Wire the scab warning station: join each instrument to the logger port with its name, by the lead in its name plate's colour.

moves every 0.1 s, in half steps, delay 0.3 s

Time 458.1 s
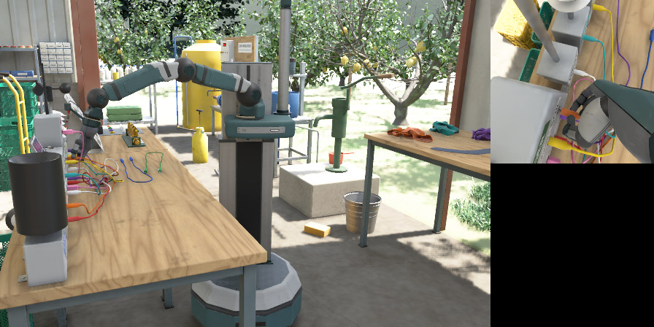C515 R350598617478563425486574566000t516535606i518557608m507543569e439523688

R484496495t506524483i506477482
R483498494t507526480i506474479m500501498
Rt509528478i507472476m500501498
Rt511528479
R489498495499500502500
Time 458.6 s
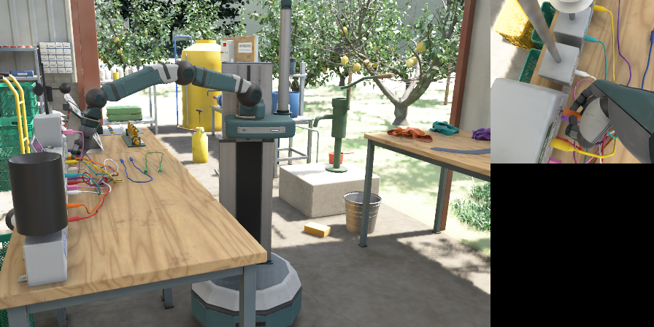C515 R349598617478563426486573567000t512537606i518557608m507544564e438526688

hold
R491498496t509522485i505477483
R495498497t503508496i502491496
R500500500500498500500t500499500i500501500
Rt500497500i499503500
R501502498t500495500i499505499
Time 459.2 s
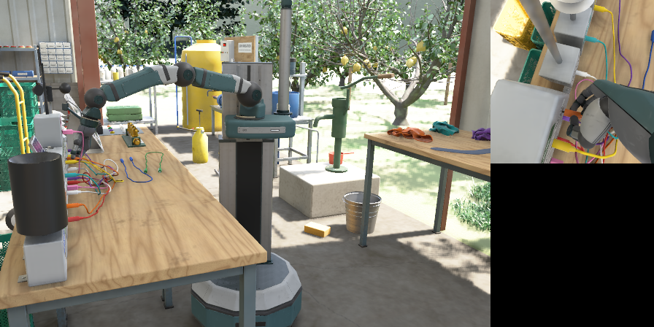C515 R348598617477563426486573566000t511538605i519557608m507545562e437527687

R509502501t504493500i499507499m500499505
R515502503t506493501i499505500m500498507
R517500504t507496501i500502500m500499509
R517500504t504500501
R514500504m499500504
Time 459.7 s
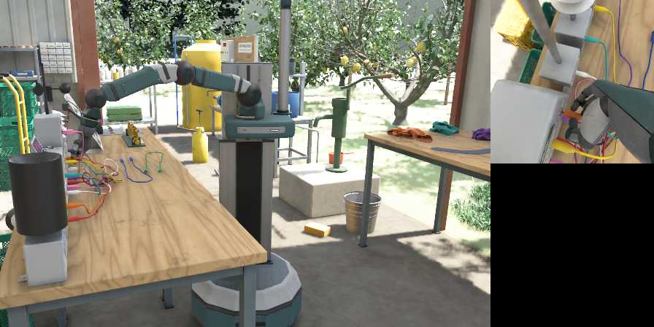C515 R349598617478563426486573567007t511532605i518562608m507545563e438525688

R509500504t500502500m499500503
R506500502
R502500501
hold
hold
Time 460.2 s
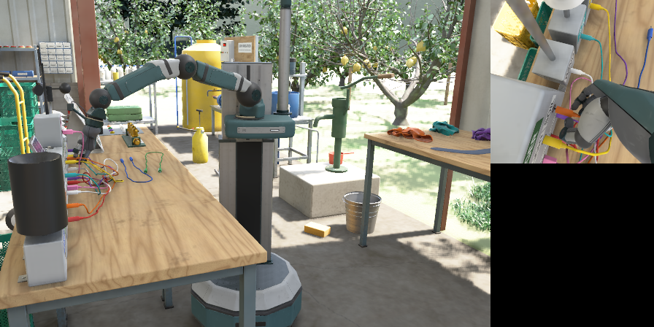C515 R352598618478563425486573566010t517529607i518564608m506543573e440519688

R499500502
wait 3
R503500502
R506502502
R508502503
R508502503
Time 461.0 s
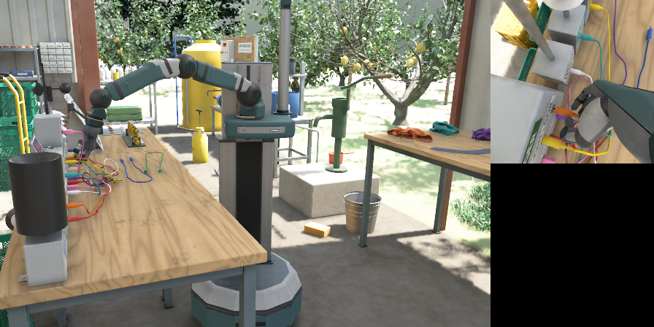C515 R352598618478563426486573566009t517530607i518564608m506543574e440519688

hold
hold
hold
Rt500504500i500495500
hold
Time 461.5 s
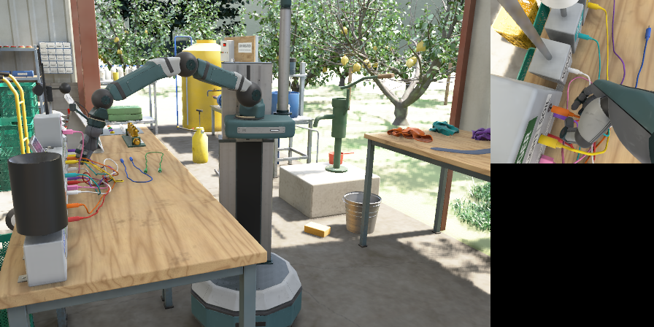C515 R354599619478563425486573566009t517530607i518564608m506543574e440517689

Ri500495500
Rt500502500i500495500
Rt501502500i501495500
Rt501498500i501494500
Ri501494499
Rt500500499i500499499
